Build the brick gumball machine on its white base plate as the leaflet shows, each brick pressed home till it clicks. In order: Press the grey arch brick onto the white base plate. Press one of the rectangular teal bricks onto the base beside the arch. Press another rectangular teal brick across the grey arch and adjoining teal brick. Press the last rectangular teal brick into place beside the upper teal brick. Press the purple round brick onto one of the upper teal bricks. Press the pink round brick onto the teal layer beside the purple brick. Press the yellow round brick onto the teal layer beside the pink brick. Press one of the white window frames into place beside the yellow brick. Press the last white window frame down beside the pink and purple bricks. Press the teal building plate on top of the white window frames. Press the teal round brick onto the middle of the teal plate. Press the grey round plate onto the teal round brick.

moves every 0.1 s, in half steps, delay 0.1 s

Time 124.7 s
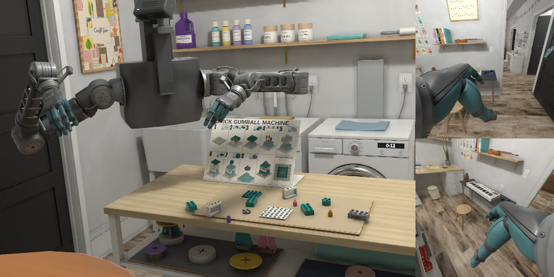C512 R386558618542591503506500400096t515488623i521606624m504606625r487607622e320579688 L499568627440578482510529595052t515499624i515408625m506457575r490460566e587548730

L605550501508476500500
L605550501507474499500
L605550501509474497500e504496551
L605550501509474497500e501494543
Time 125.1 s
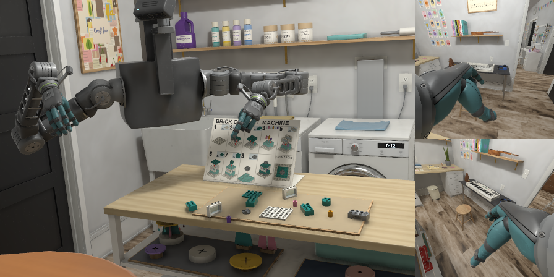C512 R386558618542591503506500400096t515488623i521606624m504606625r487607622e320579688 L520578627444580477494523597052t515499624i515408625m506457575r490460566e589549743

L603550500509474497500e500496535
L603552500510474499500
L602550501509476497500
L602552501507476499500
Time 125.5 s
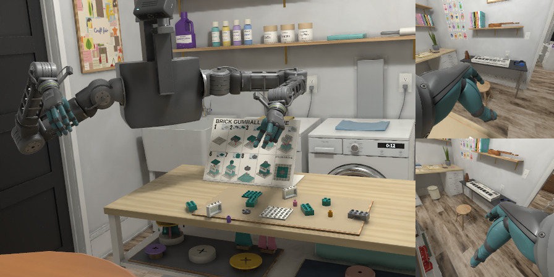C512 R386558618542591503506500400096t515488623i521606624m504606625r487607622e320579688 L541588627449582473477517596052t515499624i515408625m506457575r490460566e589549750

L602556501507476499500
L600558499507478499500
L599560501507478499500
L599560501507480499500
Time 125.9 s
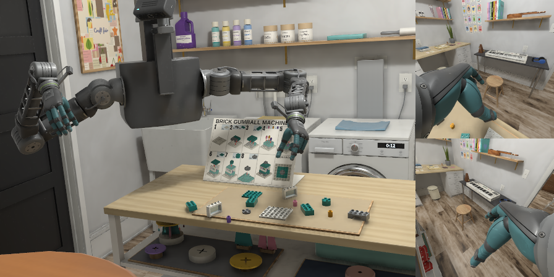C512 R386558618542591503506500400096t515488623i521606624m504606625r487607622e320579688 L562599627454584469462512591052t515499624i515408625m506457575r490460566e589550754

L599560501507480499500
L598560499507480499500
L598560499507478499500
L598562499507478499500e501508475
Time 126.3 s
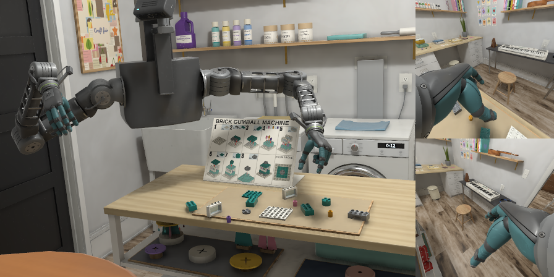C512 R386558618542591503506500400096t515488623i521606624m504606625r487607622e320579688 L582612627459585468449508586052t515499624i515408625m506457575r490460566e589552753

L600562499507478496500
L599560498507480496500
L599560501507478499500
L592558499507476499500
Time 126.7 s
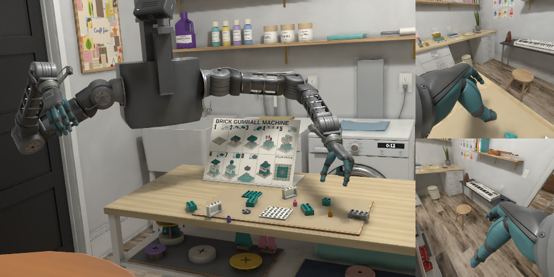C512 R386558618542591503506500400096t515488623i521606624m504606625r487607622e320579688 L602624627465588467438505578052t515499624i515408625m506457575r490460566e589554748

L585554500509474497500
L572550498509478497500
L558544498507482499500
L533530497504486499500
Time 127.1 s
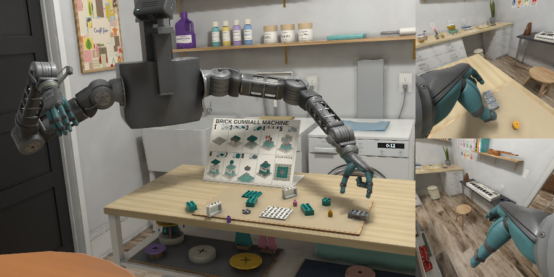C512 R386558618542591503506500400096t515488623i521606624m504606625r487607622e320579688 L619635627471590466426501567052t515499624i515408625m506457575r490460566e588559740

L513516496503488497500
L501506499501492499500
hold
hold
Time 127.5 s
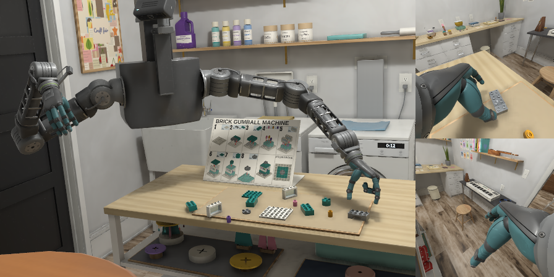C512 R386558618542591503506500400096t515488623i521606624m504606625r487607622e320579688 L623640627474591466421500561052t515499624i515408625m506457575r490460566e587560737

hold
hold
L492516491
L486532483
L478546477500498500500
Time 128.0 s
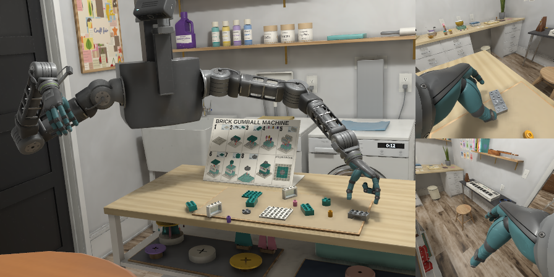C512 R386558618542591503506500400096t515488623i521606624m504606625r487607622e320579688 L623640626474591466420500561052t515499624i515408625m506457575r490460566e587561736

L478546477
L484540482
L491528487
L496514493
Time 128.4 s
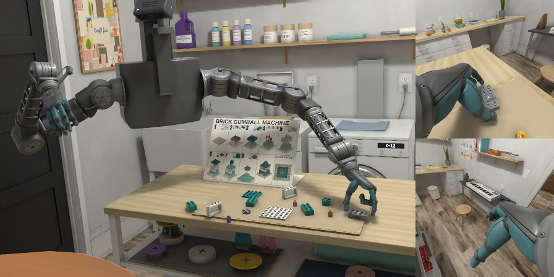C512 R386558618542591503506500400096t515488623i521606624m504606625r487607622e320579688 L619649622474591466420500560052t515499624i515408625m506457575r490460566e585565730

hold
hold
L501500501
hold
Lt500486500i500514500
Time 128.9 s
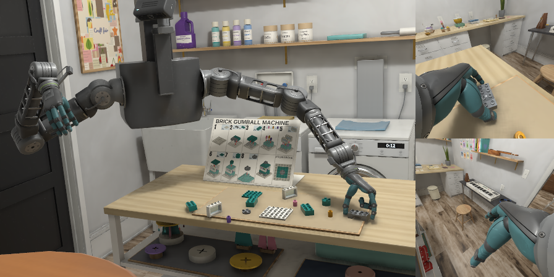C512 R386558618542591503506500400096t515488623i521606624m504606625r487607622e320579688 L619651621475591466420500560052t515499624i515408625m506457575r490460566e584567729

L499500501
Lt500487500i500513500
L499500501t500498500i500503500m500500499r500500499
L499492501501502499500t501492500i501508500m500500497r500500497e503488500
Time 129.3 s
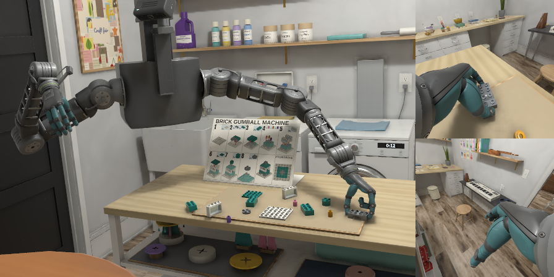C512 R386558618542591503506500400096t515488623i521606624m504606625r487607622e320579688 L618651622475591466420500560040t515491624i515416625m506457575r490460566e584566729

L496478501501508499500t500487499i501514499
L484466504500516500500t501486499m500500497r500500497
L466466510500524500500t501484499i501516499m500500497r500500497
L453470514500532500500m500500497
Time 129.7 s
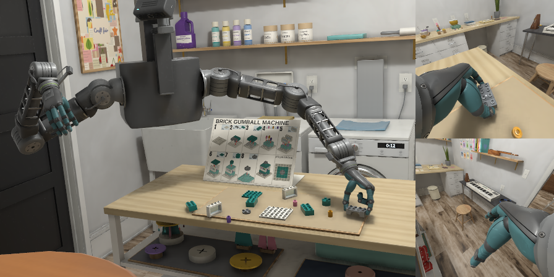C512 R386558618542591503506500400096t515488623i521606624m504606625r487607622e320579688 L616646622473591468424500565039t515491624i515417625m506456571r490460563e585564731

L449478512500538500500m500500497r500500497
L444482514499540501500m500500497
L439484516500542500500m500500497r500499497
L431486517500542500500
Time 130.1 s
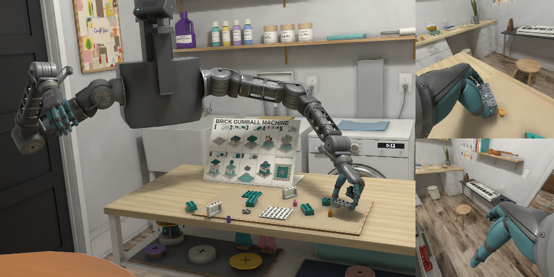C512 R386558618542591503506500400096t515488623i521606624m504606625r487607622e320579688 L606642625466591476443500582039t515491624i515417626m506456567r490460559e587562736

L429488517500542500500m500500497r500499498
L427490519500542500500
L427492519500542500500m500499498r500499498
L427496519501542501500
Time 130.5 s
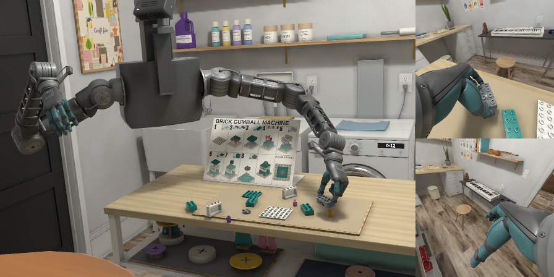C512 R386558618542591503506500400096t515488623i521606624m504606625r487607622e320579688 L591640629461591487469500595039t515491624i515418626m506456564r490459557e587562741

L427498519501542501500
L426502517500542500500
L427506519500542500500
L427508519500542500500e498506489
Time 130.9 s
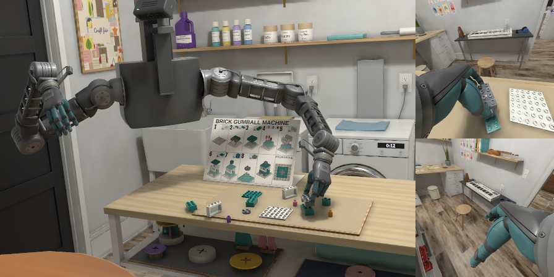C512 R386558618542591503506500400096t515488623i521606624m504606625r487607622e320579688 L576640633458591499497500600039t515491624i515418626m506455563r490458556e587564742

L433506516500542500500e496506484
L441508513500540500500e495510480
L453510511501538501500e494512476
L457512510501534501500e492514477
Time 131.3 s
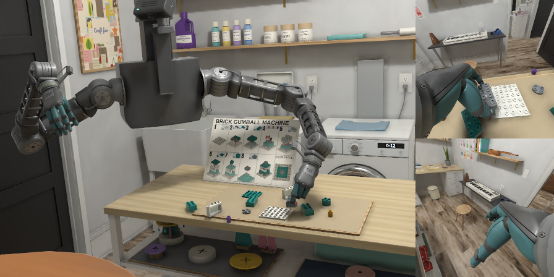C512 R386558618542591503506500400096t515488623i521606624m504606625r487607622e320579688 L564641637460591511526500597039t515491624i515418626m506455563r490458556e586565739

L456516511500528500500e494514481
L463522510500520500500
L479524506500516500500
L494516500500510500500
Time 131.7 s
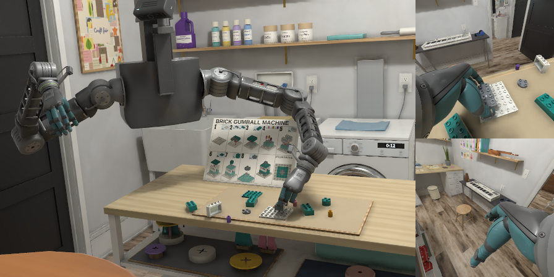C512 R386558618542591503506500400096t515488623i521606624m504606625r487607622e320579688 L556645640462591518543500590039t515491624i515418626m506455563r490458556e585568735

hold
hold
hold
hold
L500500500
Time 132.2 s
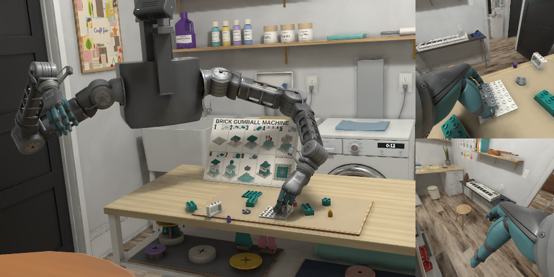C512 R386558618542591503506500400096t515488623i521606624m504606625r487607622e320579688 L555647640463591519546500589039t515491624i515418626m506455563r490458556e584569734

hold
L499502499
L499506496500498503500
L500508494
L500508497500498503500
L499508499
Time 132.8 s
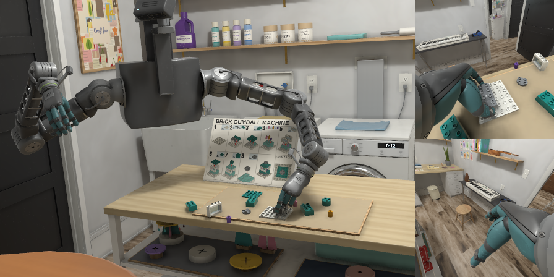C512 R386558618542591503506500400096t515488623i521606624m504606625r487607622e320579688 L555648639462590519545500589039t515491624i515418626m506455563r490458556e584570733

hold
L500504500
Lt500484499m500499499r500499500
hold
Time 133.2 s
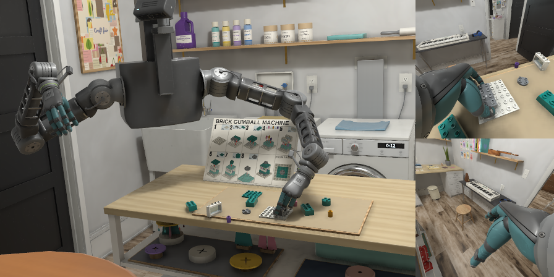C512 R386558618542591503506500400096t515488623i521606624m504606625r487607622e320579688 L555649639461590519544501590039t515491624i515417626m506455563r490458556e583571733

L499502501
hold
L497502500
L499502499
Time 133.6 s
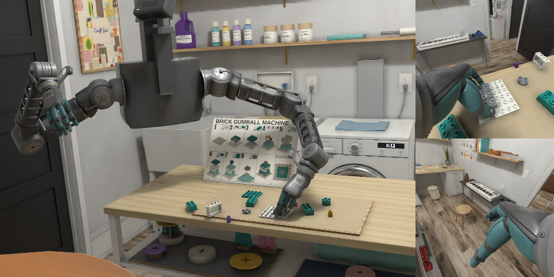C512 R386558618542591503506500400096t515488623i521606624m504606625r487607622e320579688 L555649639461590519544501590040t515491624i515417626m506454562r490457556e583571733

hold
L500502497
L501502499
hold
L501502501
hold
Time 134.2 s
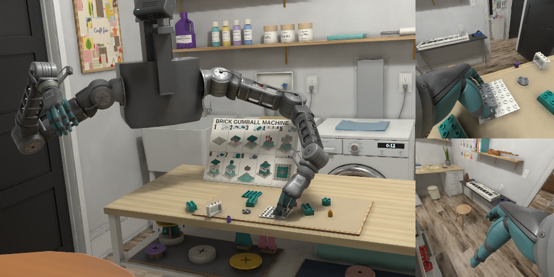C512 R386558618542591503506500400096t515488623i521606624m504606625r487607622e320579688 L555649639461590519544501590040t515491624i515418626m506454562r490457556e583571732

L500504503
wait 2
Lt500492500i501508500
Lt500501500i500501500
Lt500502500i500498500
Lt500504500i500496500
Lt500505500i500495500m500501503r500501502
Lt500503500i500495500m500502507r500502506
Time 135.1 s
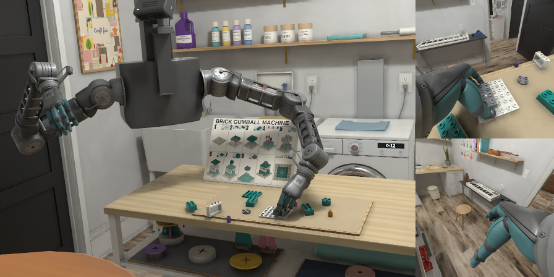C512 R386558618542591503506500400096t515488623i521606624m504606625r487607622e320579688 L555649639461590519544501590045t515494624i515414626m506455562r490457556e583571733

Li500497500m500502507r500503507
Li500499500m500501507r500502506
L499492499500500497500m500500505r500500504
L499476499500500492500r500500503
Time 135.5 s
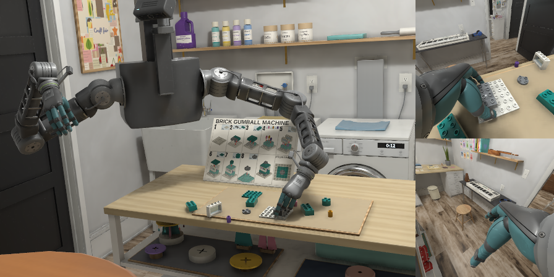C512 R386558618542591503506500400096t515488623i521606624m504606625r487607622e320579688 L555649639461590519544501590048t516496624i515410626m506457571r490460563e583571733

L501466507499500487500m500500502
L508466523499500484500m500500501
L514476539499500482500
L518486543501500483500
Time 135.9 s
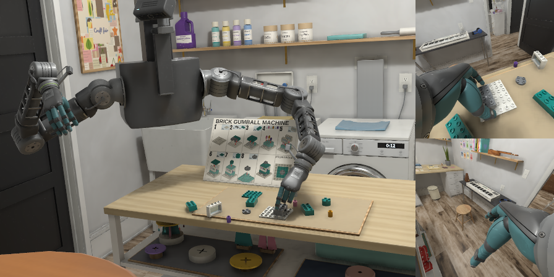C512 R386558618542591503506500400096t515488623i521606624m504606625r487607622e320579688 L556643641470593518544497590048t515496624i515410626m506457574r490460566e585567736

L516500537500500489500
L509510524499500493500
L504516516499502496500
L501522510
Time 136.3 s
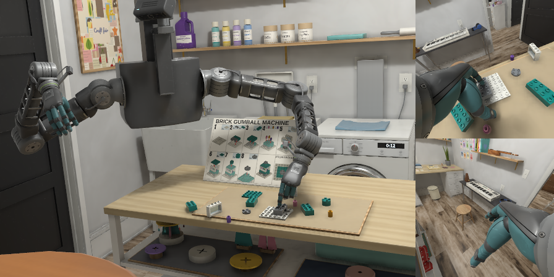C512 R386558618542591503506500400096t515488623i521606624m504606625r487607622e320579688 L559643648477596517544494590048t515496624i515409626m506457574r490460566e587563743

L500528511
L497532514i499504500
L494536517
L491542519i498505500
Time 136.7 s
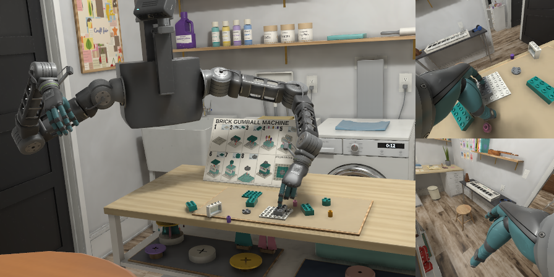C512 R387558618542591503506500400096t515488623i521606624m504606625r487607622e320579688 L560645648477596515544497590049t515496624i516408625m506457574r490460566e587563744

L489544521
L489546524i497506501
L491540519
L491528514i497507501
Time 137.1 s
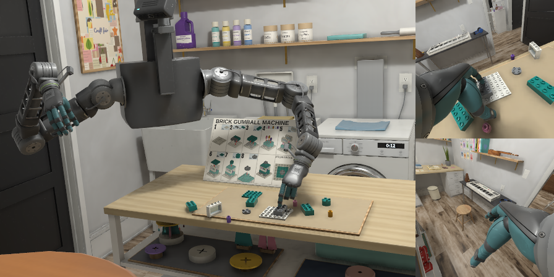C512 R387558617542591503506500400096t515488623i521606624m504606625r487607622e320579688 L560645648476596512544500590049t515496624i517407624m506457574r490460566e587563746

L493514507i497508501
L496498501i497509501
L499492501i498509502e502488485
L501494501
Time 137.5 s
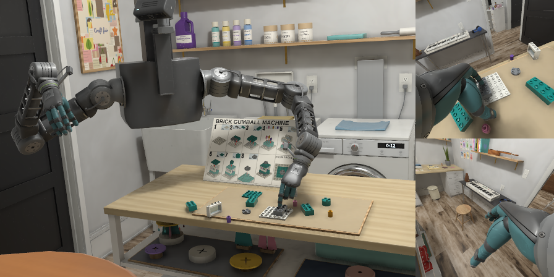C512 R386558618542591503506500400096t515488623i521606624m504606625r487607622e320579688 L559644648477596515544496590047t515496624i513412625m506457574r490460566e587563745

Li501500500
Li502496499
Li502495499
L499500501t500502500i501494500
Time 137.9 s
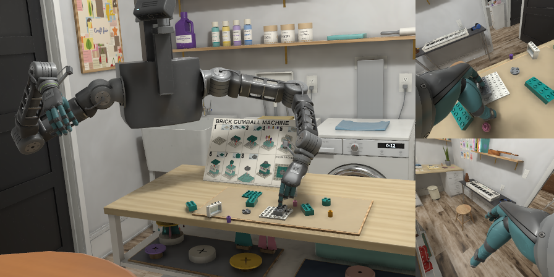C512 R386558618542591503506500400096t515488623i521606624m504606625r487607622e320579688 L559644648478596518545494589046t516496624i515413626m506457574r490460566e587562743

L493492507501496504500
L484486518503494509500
L465486535504492516500
L450490552504490519500
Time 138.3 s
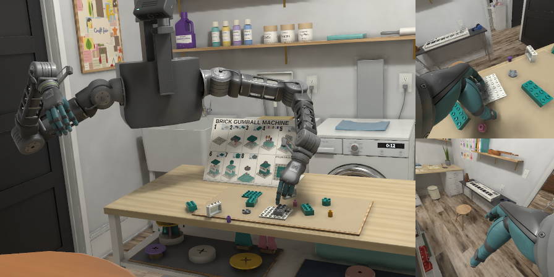C512 R386558618542591503506500400096t515488623i521606624m504606625r487607622e320579688 L557642651474595518542494590050t515498624i515408626m506457574r490460566e588561745

L440496561503488521500
L440502561503490521500
L447510552504490519500
L459512541504492516500
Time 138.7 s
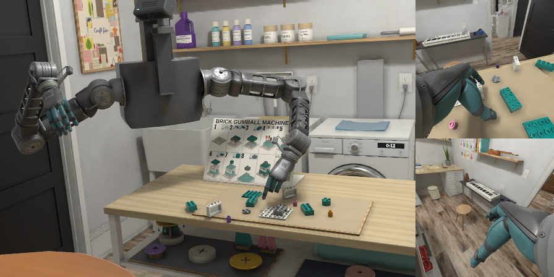C512 R386558618542591503506500400096t515488623i521606624m504606625r487607622e320579688 L545641662459590518536498593051t515498624i515408626m506457574r490460566e588558754

L471516527504494513500
L481516518501496510500
L490512507
hold
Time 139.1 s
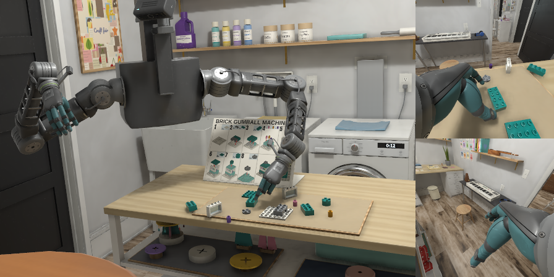C512 R386558618542591503506500400096t515488623i521606624m504606625r487607622e320579688 L539644668452586517532499595051t515498624i515408626m506457574r490460566e588558758

hold
hold
L490510504500498500500
L479520506
L471528507499498501500
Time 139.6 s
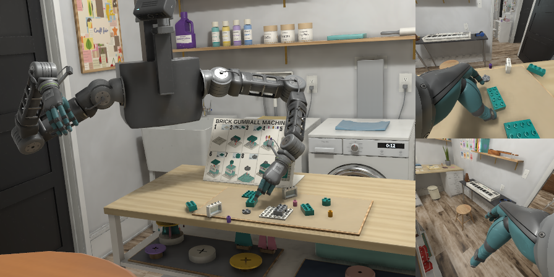C512 R386558618542591503506500400096t515488623i521606624m504606625r487607622e320579688 L539645668452586517532499595051t515498624i515408626m506457574r490460566e588558758

L473528506499498501500
L480526505
L486520505
L493512501
